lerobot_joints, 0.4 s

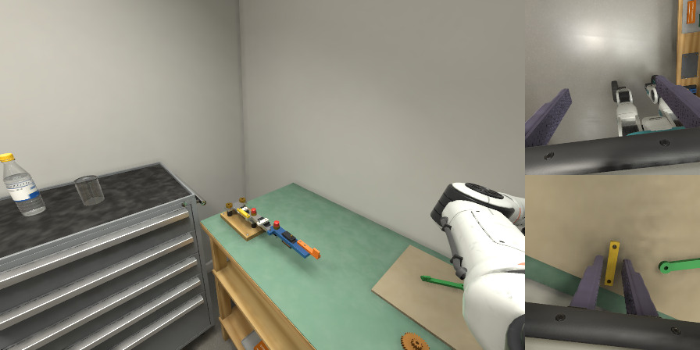R joints 74 66 115 52 89 78 134, 32 -797 23, 1 0 -100, 95 30 1, 29. L joints 125 39 -99 102 -61 98 -117, 409 163 319, 0 0 -100, 0 -100 0, 128. Torso joints 408. Base. Head -40 25. Camera 141 -59 560, 70 -58 -42, -64 -77 0
{"right_j1.pos": 74.2, "right_j2.pos": 65.7, "right_j3.pos": 114.8, "right_j4.pos": 52.0, "right_j5.pos": 89.0, "right_j6.pos": 78.1, "right_j7.pos": 133.6, "right_grip.pos": 23, "left_j1.pos": 125.1, "left_j2.pos": 38.7, "left_j3.pos": -98.6, "left_j4.pos": 101.8, "left_j5.pos": -60.5, "left_j6.pos": 97.8, "left_j7.pos": -116.8, "left_grip.pos": 100, "t1.pos": 408.4, "forward.pos": 0.0, "left.pos": 0.0, "turn_left.pos": 0.0, "pan.pos": -39.9, "tilt.pos": 25.1}

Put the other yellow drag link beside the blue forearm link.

{"right_j1.pos": 75.0, "right_j2.pos": 65.5, "right_j3.pos": 113.5, "right_j4.pos": 52.5, "right_j5.pos": 89.3, "right_j6.pos": 78.7, "right_j7.pos": 133.4, "right_grip.pos": 0, "left_j1.pos": 125.1, "left_j2.pos": 38.7, "left_j3.pos": -98.6, "left_j4.pos": 101.8, "left_j5.pos": -60.5, "left_j6.pos": 97.8, "left_j7.pos": -116.8, "left_grip.pos": 100, "t1.pos": 408.5, "forward.pos": 0.3, "left.pos": 0.0, "turn_left.pos": 0.0, "pan.pos": -39.8, "tilt.pos": 25.1}
